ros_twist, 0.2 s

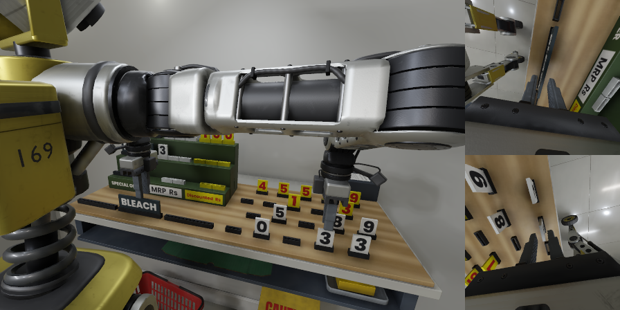R 209 -533 92, 0 0 -100, -98 17 1, 22. L 299 -10 93, 0 0 -100, 98 -18 0, 22. Base. Camera -298 -344 399, 96 10 -28, 11 -99 2

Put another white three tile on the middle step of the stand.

right_twist: {linear: {x: 0.002, y: 0.003, z: -0.001}, angular: {x: 0.00, y: 0.00, z: 0.00}}
right_gripper: {position: 0.022}
left_twist: {linear: {x: 0.000, y: 0.000, z: 0.000}, angular: {x: 0.00, y: 0.00, z: 0.00}}
left_gripper: {position: 0.022}
cmd_vel: {linear: {x: 0.000, y: 0.000}, angular: {z: 0.00}}
